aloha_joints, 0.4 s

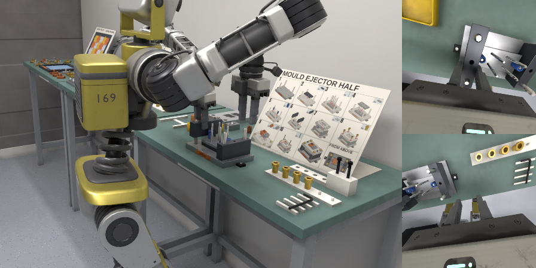R joints 127 24 -114 119 -63 70 69, 335 -60 176, 0 0 -100, 22 -98 0, 35. L joints 114 53 -120 141 -95 73 98, 297 183 88, 8 2 -100, 22 -98 0, 28. Torso joints 423. Base. Camera -222 -1011 488, 38 87 -32, 92 -39 4
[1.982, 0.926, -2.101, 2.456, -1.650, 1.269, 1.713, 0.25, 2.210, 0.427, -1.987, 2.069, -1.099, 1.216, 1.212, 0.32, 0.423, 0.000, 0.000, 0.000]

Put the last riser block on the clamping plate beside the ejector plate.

[1.914, 0.907, -2.145, 2.444, -1.748, 1.227, 1.745, 0.15, 2.211, 0.429, -1.987, 2.071, -1.099, 1.216, 1.212, 0.32, 0.422, 0.000, 0.000, 0.000]
